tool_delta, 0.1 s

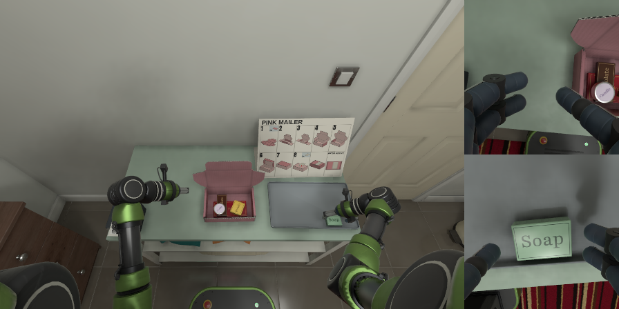R 439 934 321, 0 100 9, 100 0 -1, 75, tips 0 -47 145, 12 46 147, -12 45 147. L -210 746 355, -1 90 44, 100 0 2, 26, tips 0 22 145, 12 -21 146, -12 -21 147. Base. Head 0 54. Camera 985, 0 82 57, 100 0 0

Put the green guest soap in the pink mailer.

R497499521500498499501t500500500i500500500m500500500 L500500500500500500499t500500500i500500500m500500500 B500500500
